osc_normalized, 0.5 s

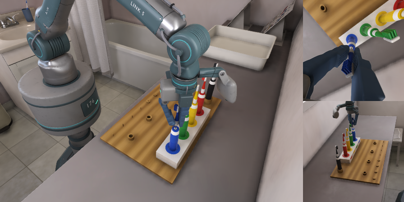R 637 -203 197, 0 1 -100, 93 36 1, 12. Camera 666 -603 616, -21 73 -65, 96 28 0

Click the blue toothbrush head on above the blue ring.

[-0.004, 0.001, -0.073, 0.000, 0.000, 0.000, 0.99]
